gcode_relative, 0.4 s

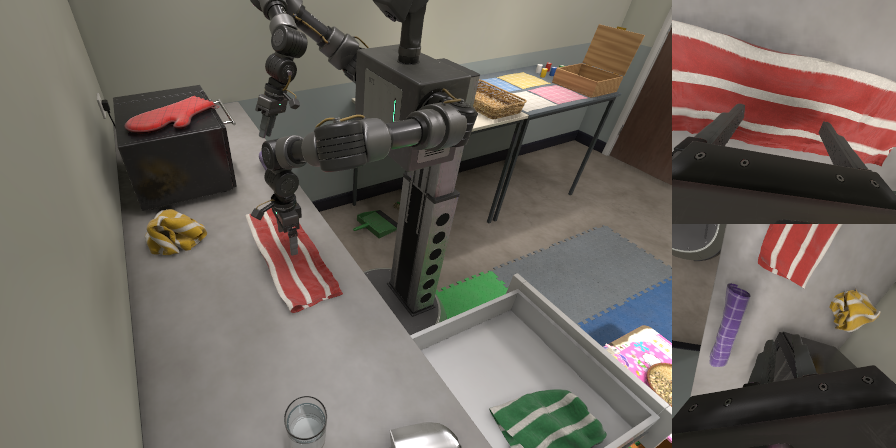R 466 -160 1161, 34 0 -94, 72 64 26, 24. L 514 143 960, 0 0 -100, -1 -100 0, 105. Camera 766 1016 1739, -33 -70 -63, -90 43 0

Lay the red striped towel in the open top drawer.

T2 G91 G1 X0.3 Y0.6 Z-22.8 A0.0 B0.1 C-0.5 S104.6
